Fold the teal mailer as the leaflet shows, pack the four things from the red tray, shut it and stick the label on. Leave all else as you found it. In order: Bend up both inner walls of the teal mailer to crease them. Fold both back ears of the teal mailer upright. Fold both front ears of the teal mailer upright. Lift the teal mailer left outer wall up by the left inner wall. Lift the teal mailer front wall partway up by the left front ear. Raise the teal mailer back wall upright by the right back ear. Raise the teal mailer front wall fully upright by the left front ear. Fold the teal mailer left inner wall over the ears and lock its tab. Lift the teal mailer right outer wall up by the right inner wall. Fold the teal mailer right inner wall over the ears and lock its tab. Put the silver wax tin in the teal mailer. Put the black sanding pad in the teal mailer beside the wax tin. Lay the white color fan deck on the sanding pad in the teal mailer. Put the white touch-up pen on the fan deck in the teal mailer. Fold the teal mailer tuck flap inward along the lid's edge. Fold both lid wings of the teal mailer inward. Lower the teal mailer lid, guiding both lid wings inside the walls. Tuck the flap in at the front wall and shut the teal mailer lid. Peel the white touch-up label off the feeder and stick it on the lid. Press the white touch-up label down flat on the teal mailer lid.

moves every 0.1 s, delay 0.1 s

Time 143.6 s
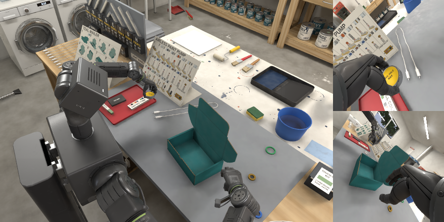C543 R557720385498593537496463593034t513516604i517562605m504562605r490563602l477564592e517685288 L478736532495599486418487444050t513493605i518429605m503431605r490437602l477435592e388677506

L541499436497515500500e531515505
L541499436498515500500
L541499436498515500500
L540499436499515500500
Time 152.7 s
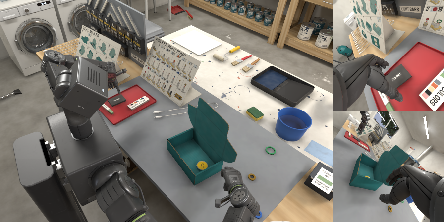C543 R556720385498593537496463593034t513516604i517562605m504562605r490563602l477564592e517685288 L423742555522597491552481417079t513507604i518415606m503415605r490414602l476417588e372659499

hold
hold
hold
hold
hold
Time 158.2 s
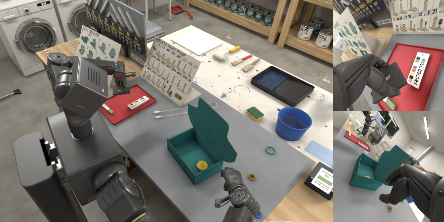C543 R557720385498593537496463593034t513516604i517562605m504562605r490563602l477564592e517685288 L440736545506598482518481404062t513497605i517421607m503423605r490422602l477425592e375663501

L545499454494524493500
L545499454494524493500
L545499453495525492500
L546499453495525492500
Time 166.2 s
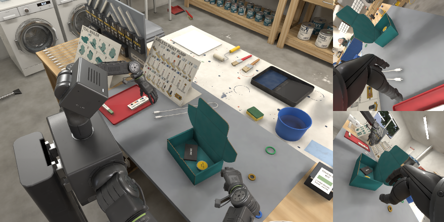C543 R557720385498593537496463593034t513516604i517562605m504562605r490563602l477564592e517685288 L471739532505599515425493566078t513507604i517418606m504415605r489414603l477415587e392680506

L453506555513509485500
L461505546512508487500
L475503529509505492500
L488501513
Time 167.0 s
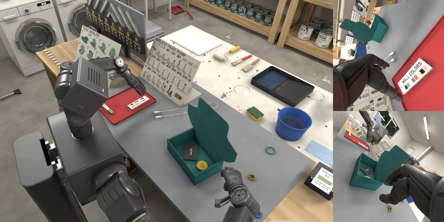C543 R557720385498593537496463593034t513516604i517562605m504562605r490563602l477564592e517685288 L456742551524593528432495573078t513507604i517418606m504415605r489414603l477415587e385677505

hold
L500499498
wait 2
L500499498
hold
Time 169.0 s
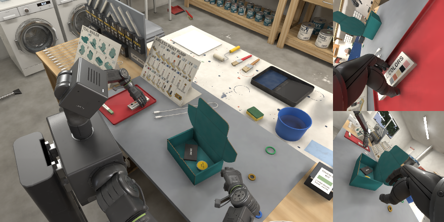C543 R557720385498593537496463593034t513516604i517562605m504562605r490563602l477564592e517685288 L456765551521596519432500574064t513499605i517421607m503422605r489421602l477420590e399692505

Lt500496500i501496498m500505500r500506500l500505502
Li501496498l500511502
Li501492498m500505500r500505500
Lt500496500m500505500r500505500
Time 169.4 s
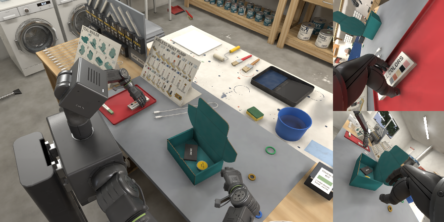C543 R557720385498593537496463593034t513516604i517562605m504562605r490563602l477564592e517685288 L456765551521596519432500574060t513496605i517421607m503426605r489426602l477428592e399692505

Lt500496500m500505500r500505500l500505500
Lt500496500i500497499m500505500r500505500l500505500
Lt500496500m500505500r500505500l500505500
Lt500496500m500505500r500505500l500505500
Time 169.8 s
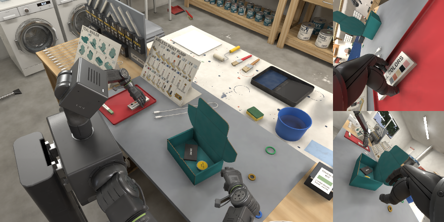C543 R557720385498593537496463593034t513516604i517562605m504562605r490563602l477564592e517685288 L456765551520596519432500574057t512492605i518413605m504432605r489432602l477435592e399692505

Lt500496500m500505500r500505500l500505500
Lt500496500m500505500r500505500l500505500
Li500501501m500501500r500494500l500489500
Lt501488499i500506502m500502499
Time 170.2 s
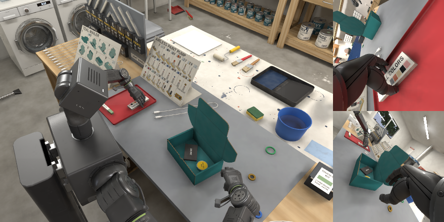C543 R557720385498593537496463593034t513516604i517562605m504562605r490563602l477564592e517685288 L456765551520596519432500574053t512491605i518414605m503436606r489437602l477441592e399692505

Lt502480496i500510502m500504498
Lt502479496i500509502m500507498
Lt501482496i500509501m500513497r500501500l500501500
Lt499485497i500508501m501517496r500502500l500502500
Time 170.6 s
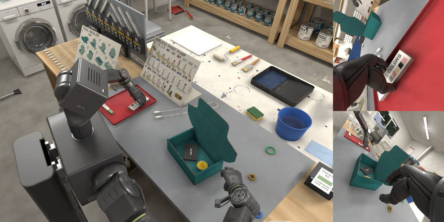C543 R557720385498593537496463593034t513516604i517562605m504562605r490563602l477564592e517685288 L456765551521596519432500574045t514483604i517420607m503431606r489430602l477428592e399692505

Lt498486497m501518495
Li500504500m501518495r500502500l500502500
Lt497485497m501518496
hold
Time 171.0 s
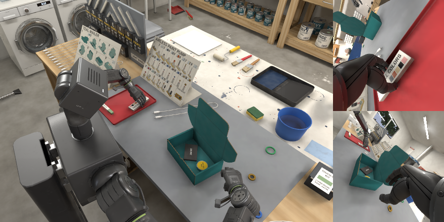C543 R557720385498593537496463593034t513516604i517562605m504562605r490563602l477564592e517685288 L456765551521596518432500574043t514483604i517423607m503432606r489432602l477431592e399692505

L499497500
L501478498501500500500
L503455495502500499500
L506437489504500498500i500504500m501515496
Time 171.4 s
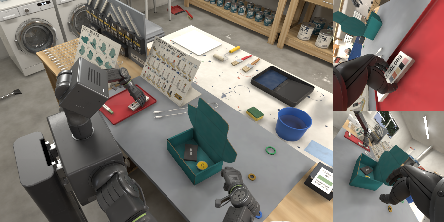C543 R557720385498593537496463593034t513516604i517562605m504562605r490563602l477564592e517685288 L457762551521596519432500574043t513484604i517426607m503433606r489433602l477431592e398691505

L510431482506500498500
L518437472505499501500
L527447463502497505500
L535465454497495510500
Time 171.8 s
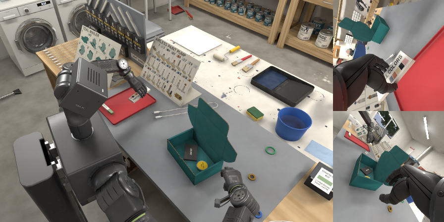C543 R556720385498593537496463593034t513516604i517562605m504562605r490563602l477564591e517685288 L460742546521595525432496573041t513484604i517429607m503433606r489433602l477431592e387679505

L541480448494493514500t497484496
L545492443493491516500
L546497442495490517500e534514507
L546498441498489516500e540514507
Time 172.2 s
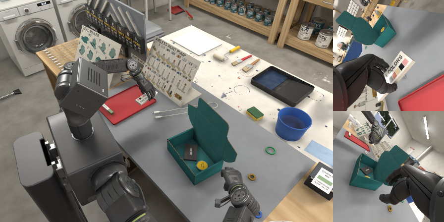C543 R557720385498593537496463593034t513516604i517562605m504562605r490563602l477564591e517685288 L473736529504598520428489568041t512484604i517429607m503433606r489433602l477431592e390678506

L546498440501488515500e544513506
L545499439503487513500
L545499439506486510500
L544499439508485506500
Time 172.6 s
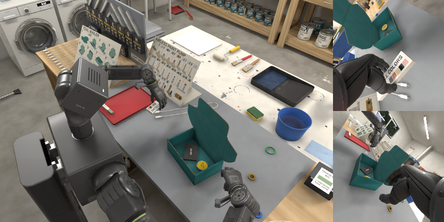C543 R557720385498593537496463593034t513516604i517562605m504562605r490563602l477564592e517685288 L488735510484597520422475558041t511484604i517429607m503433606r489433602l477431592e403682508

L544499439509484503500e551505498
L542499439509485499500e551497497
L541499438508486496500t500484497e553492495
L540498438507486492500e551494492
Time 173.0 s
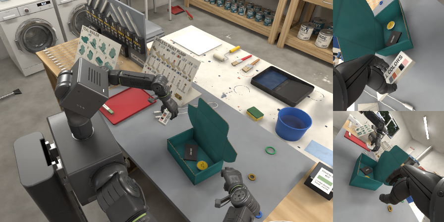C543 R557720385498593537496463593034t513516604i517562605m504562605r490563602l477564592e517685288 L502735491477594527415467541041t511484604i517429607m503433606r489433602l477431592e419685508

L540498438506486489500e553494488
L539498439504485485500e550498485
L538499440503485483500e549498482
L536501442500485480500e545502480
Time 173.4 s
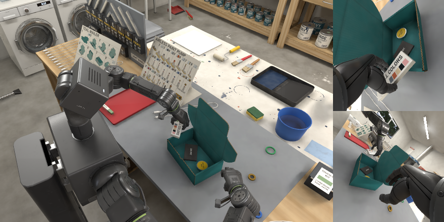C543 R557720385498593537496463593034t513516604i517562605m504562605r490563602l477564592e517685288 L516735472483594530406475525041t512484604i517429607m503433606r489433602l476431592e436683505

L535505446499486480500
L530522458497489482500
L524540471497492487500
L516558486498495492500
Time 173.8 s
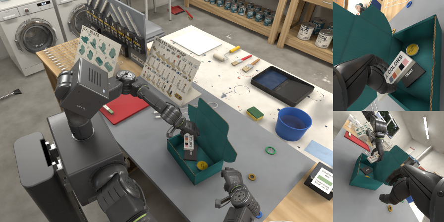C543 R557720385498593537496463593034t513516604i517562605m504562605r490563602l477564592e517685288 L528739455498596528401495511041t512484604i517429607m503433606r489433602l477431592e450685498

L510565495
L503558500
L500543502
L498525502
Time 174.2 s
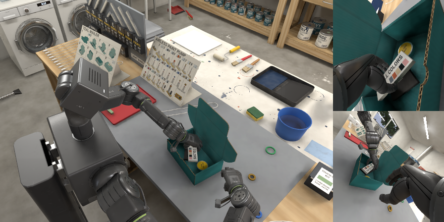C543 R557720385498593537496463593034t513516604i517562605m504562605r490563602l477564591e517685288 L532757452502596527400500508041t512484604i517429607m503433606r489433602l477431592e452697492

hold
hold
hold
hold
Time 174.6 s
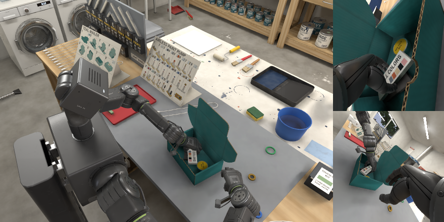C543 R557720385498593537496463593034t513516604i517562605m504562605r490563602l477564592e517685288 L532762453502596527400500508041t512484604i517429607m503433606r489433602l477431592e451701491

hold
hold
L498500502
hold
L498500502
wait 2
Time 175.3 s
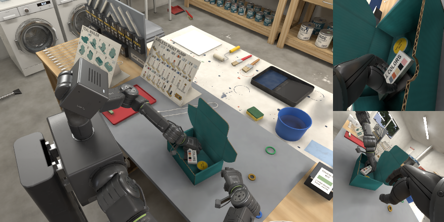C543 R557720385498593537496463593034t513516604i517562605m504562605r490563602l477564592e517685288 L532762453502596527400500508041t512484604i517429607m503433606r489433602l477431592e451701491

hold
Lt499491499m501510498
Lt500498500m500502500
Lt500501500i500499500m500499500r500499500l500499500
Lt500501500i500498500m500498500r500498500l500498500
Lt500501500i500497501m500498500r500497500l500497500
